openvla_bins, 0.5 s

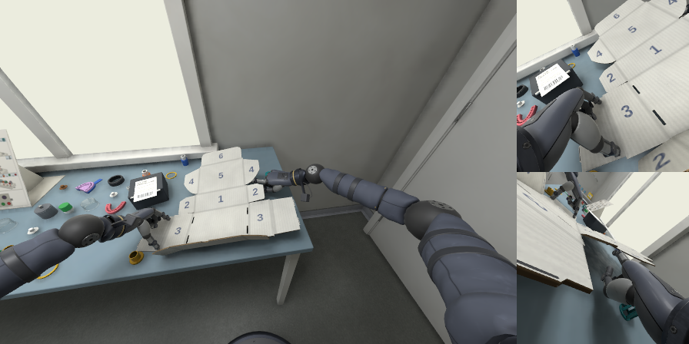R 35 86 732, -36 58 73, -90 -42 -12, 0, tips 30 83 87, 28 146 93, 5 41 64, -10 37 59, -21 38 55. L -331 202 592, 31 72 62, 5 64 -76, 63, tips 15 7 124, 15 -99 126, 6 -43 74, -10 -41 66, -22 -40 59. Base. Camera 550, 0 -76 -65

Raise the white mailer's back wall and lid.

114 122 91 111 90 86 0 128 128 128 126 123 135 128 128 128 128 128 128 128 128 128 128 128 128 128 128 128 128 128 128 128 129 129 127 128 128 128 128 128 128 128 128 128 128 128 128
